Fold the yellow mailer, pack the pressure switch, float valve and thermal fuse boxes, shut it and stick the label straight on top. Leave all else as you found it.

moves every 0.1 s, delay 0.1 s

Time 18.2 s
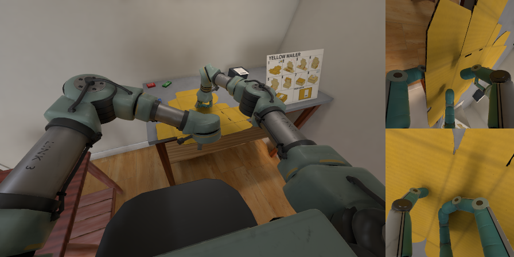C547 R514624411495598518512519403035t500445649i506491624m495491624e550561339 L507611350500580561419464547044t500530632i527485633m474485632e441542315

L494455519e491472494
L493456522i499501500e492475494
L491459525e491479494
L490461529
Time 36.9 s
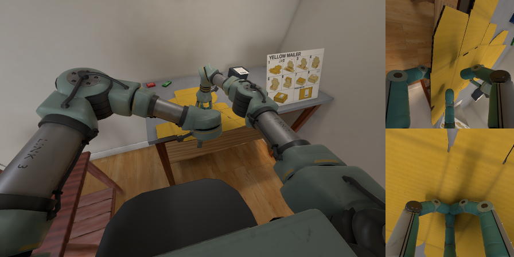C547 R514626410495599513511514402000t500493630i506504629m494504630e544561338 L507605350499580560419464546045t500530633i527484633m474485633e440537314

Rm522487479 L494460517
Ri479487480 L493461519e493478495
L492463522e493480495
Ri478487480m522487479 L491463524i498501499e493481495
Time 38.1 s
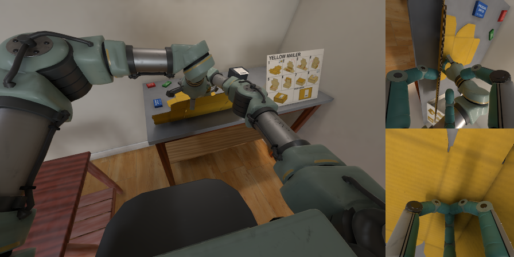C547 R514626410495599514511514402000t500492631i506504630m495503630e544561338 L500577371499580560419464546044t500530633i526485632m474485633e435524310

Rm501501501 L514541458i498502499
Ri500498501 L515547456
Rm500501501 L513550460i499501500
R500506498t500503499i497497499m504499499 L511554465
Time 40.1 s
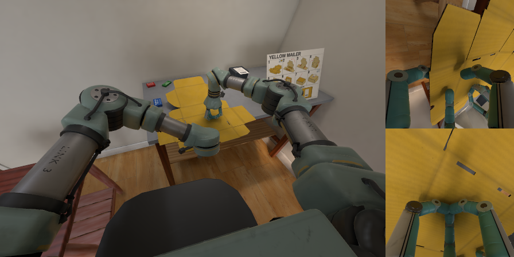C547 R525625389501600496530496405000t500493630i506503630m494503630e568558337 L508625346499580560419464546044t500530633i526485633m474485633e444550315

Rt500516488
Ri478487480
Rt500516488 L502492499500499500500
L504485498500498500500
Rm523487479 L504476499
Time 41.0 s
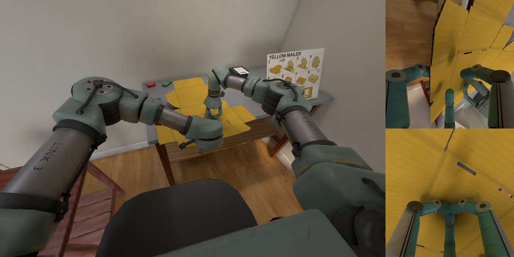C547 R525625389501600496530496405000t500494630i506503630m495503631e568558336 L509616347499580560418465545048t500530633i531482635m474485633e444545315

L492477520i492505496
L491481523497501497500i491505496
L490485525496502496500i490505495
L490489528495502494500i490506495
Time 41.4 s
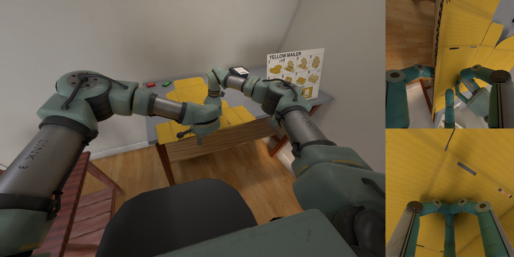C547 R525625389501600496530496405000t500494631i506503630m495503631e568558336 L506608354500581558418467547048t500530633i531482634m474485633e440541314

Rt500517487 L489494529494503493500i490506495
L489499529493502492500i490507495
Ri478488478 L489504529492502493500
L489509528491501494500i493506497
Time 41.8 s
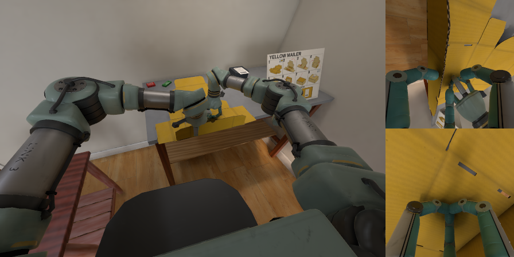C547 R525625389501600496530496405000t500494631i506503631m495503631e568558336 L504607363509585551417478551044t500530632i525484631m474485633e433544314

L490513526490501495500
L492510518i497504499
L495506510i497504499
L498502503499500500500i499503501
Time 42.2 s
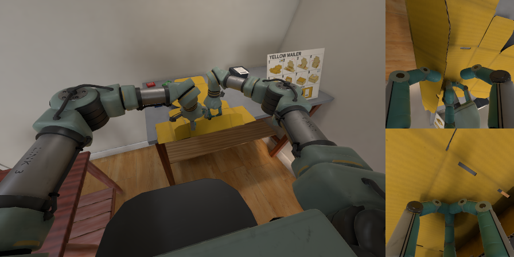C547 R525625389501600496530496405000t500494631i506503631m495503631e568558336 L501610371514590542417488554041t500530633i521487630m474485633e431550314

L499500499i501502502e501497500
L503495490504500502500i502502502
L506489479509500504500i503501502
L510488468512499506500i504500502
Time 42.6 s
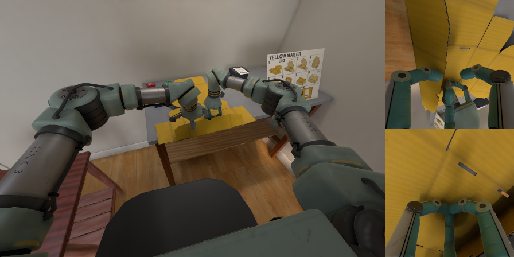C547 R525626389501600496530496405000t500494631i506503631m495503631e568559336 L501610369513589544417486553040t500530633i521488631m474485633e431549314

L512489464512498507500i505499502
L508485463508499505500i505498502
L502476464504501500500i504498501
L491470469499500493500
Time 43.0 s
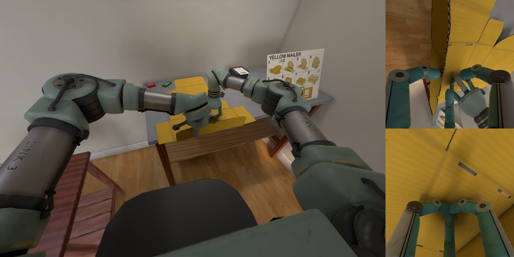C547 R525626389501600496530496405000t500494631i506503631m495503631e568559336 L504604356507583555417474550044t500530633i527486633m474485633e432540314

L481472476496499488500i501499500
L473479485493497484500i499499500
L469485490493496483500
L468488493492495482500
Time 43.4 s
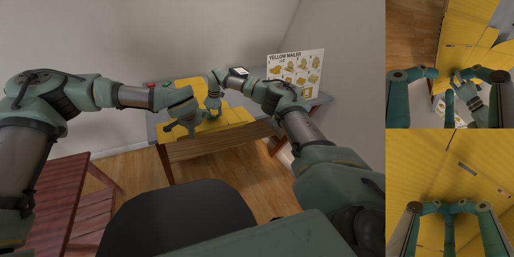C547 R525626389501600496530496405000t500494631i506503631m495503631e568559336 L498596350518584552414488549045t500530633i527485633m474485633e422538311

L468489494493494482500
L477491496494496487500
L488495498497498493500
hold
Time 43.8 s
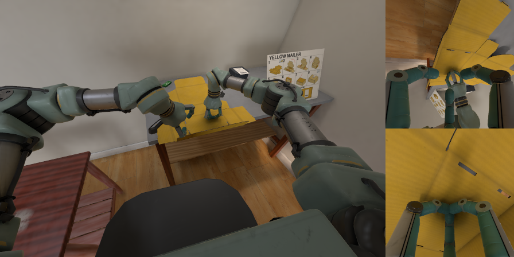C547 R525626389501600496530496405000t500494631i506503631m495503631e569559336 L489593348531583546411509544044t500530633i526485633m474485633e403546305

hold
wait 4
L501500499
hold
hold
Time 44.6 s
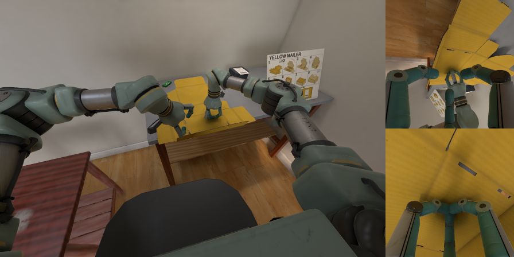C547 R525626389501600496530496405000t500494631i506503631m495503631e568559336 L489593348531583546411509544044t500530633i526485633m474485633e403546305

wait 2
R502510495 B501500500
R502511493 B503500500
R503511490 B506499501
R503511488 B508499501
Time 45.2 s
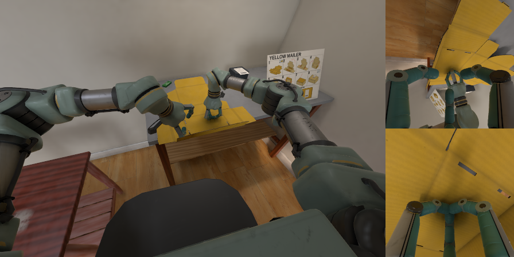C547 R525626389501600496530496405000t500494631i506503631m495503631e568559336 L489593348531583546411509544044t500530633i526485633m474485633e403546305

R504511485 B510498502
R504511483 B512498502
R504511481 B514498502
R504511480 B515498502
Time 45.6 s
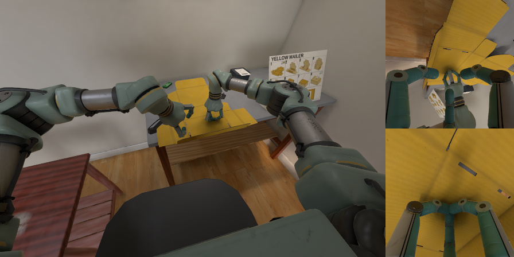C547 R526626385501600497530496405000t500494631i506503631m495503631e572559335 L489593348531583546411509544044t500530633i526485633m474485633e403546305

R504511479499501499500 B516497502
R505511478 B517497503
R505511478 B517497503
R505511478 B517498503
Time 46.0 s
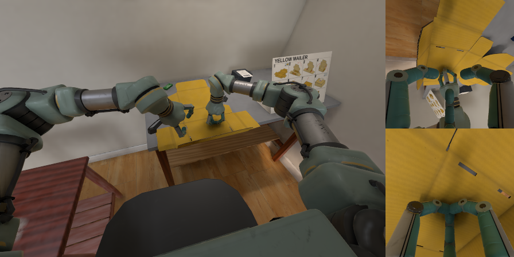C547 R528626377501600497529497404000t500494631i506503631m495503631e580559333 L489593348531583546411509544044t500530633i526485633m474485633e402546306

R504511479 B516498502
R504511479 L500499500 B516498502
R503511481498500499500 B515497502
R504511482 B513498502
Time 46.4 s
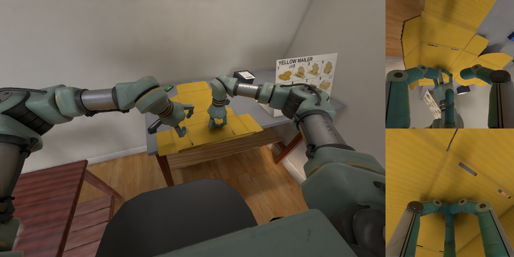C547 R529626371501600497529497404000t500494631i506503631m495503631e584559331 L489593348531583546411509544044t500530633i526485633m474485633e403546305

R503511485 B511498502
R503511486 B509499501
R502511488499501499500 B508499501
hold
